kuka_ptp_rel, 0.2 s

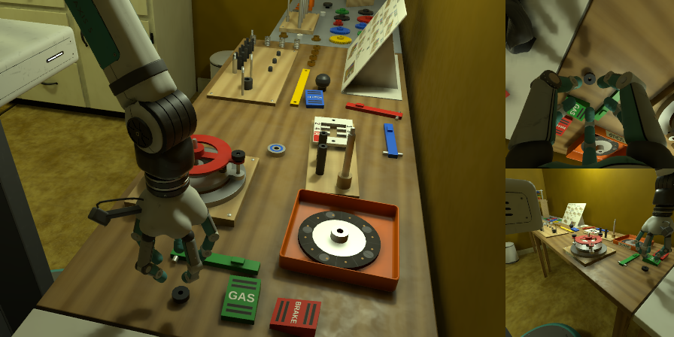R joints 19 41 106 0 33 -89, 548 -163 90, 0 0 -100, 34 94 0, 50, tips 0 -33 146, 31 -10 146, 19 27 146, -19 26 147, -31 -10 146. Torso joints 754. Camera 787 -616 613, -21 80 -56, 96 27 2

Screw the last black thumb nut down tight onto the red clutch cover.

PTP_REL {A1 0.10, A2 3.74, A3 -1.30, A4 0.26, A5 -2.14, A6 -1.88}
GRIP(49.7)
